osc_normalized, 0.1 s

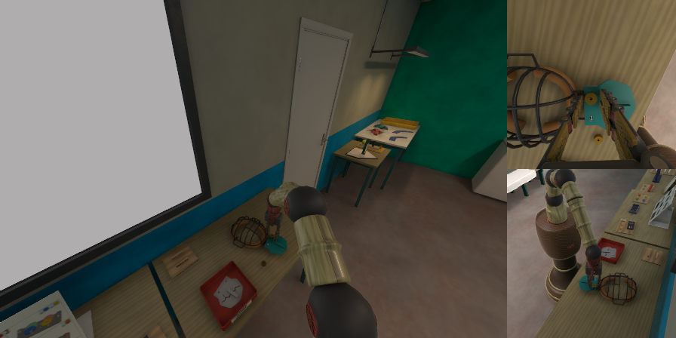R 686 -101 911, -1 0 -100, -66 -75 0, 37. Base. Camera 68 169 1770, 83 -21 -52, -24 -97 0

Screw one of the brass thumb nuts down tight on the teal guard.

[0.000, -0.002, -0.004, 0.000, -0.012, 0.075, 0.74, 0.000, 0.000, 0.000]
